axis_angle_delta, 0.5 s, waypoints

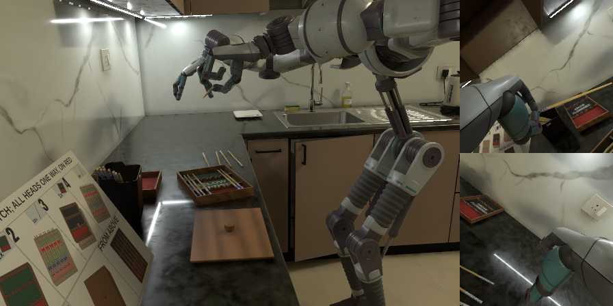R 676 -332 1066, 0 0 -100, 100 0 0, 119, tips 21 -14 152, 30 130 154, 6 130 154. L 679 275 1156, 47 -2 -88, -88 7 -47, 0, tips 24 -48 133, 27 -69 136, 9 -55 81. Base. Camera 814 1361 1284, -16 -95 -28, -98 18 -4

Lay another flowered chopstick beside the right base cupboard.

right position: 0.0 0.0 0.0; rotation: 0.90 -0.40 0.19 0.1; index: 0.0 0.0 0.0; middle: 0.0 0.0 0.0
left position: -1.4 -10.4 -7.0; rotation: -0.55 0.82 0.15 11.2; gripper: 0.0; thumb: 0.1 -0.2 -0.1; index: 0.1 0.3 -0.2; middle: 0.0 0.0 0.0
base: 0.0 0.0 0.0
